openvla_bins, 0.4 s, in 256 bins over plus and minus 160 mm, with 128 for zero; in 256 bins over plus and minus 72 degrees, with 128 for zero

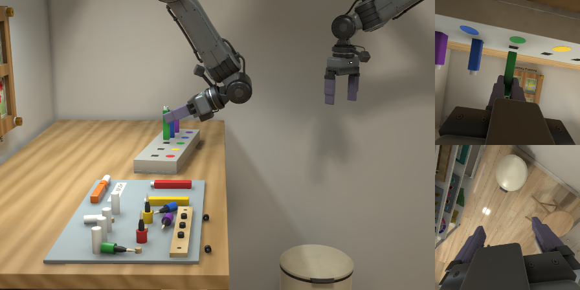R 366 -138 1753, -1 97 25, 77 -15 62, 94. L -132 -78 1627, -91 36 21, -13 24 -96, 16. Base. Camera 437, 0 -97 -25

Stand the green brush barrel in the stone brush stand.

128 128 128 128 128 128 255 128 130 129 128 128 128 30 128 128 128
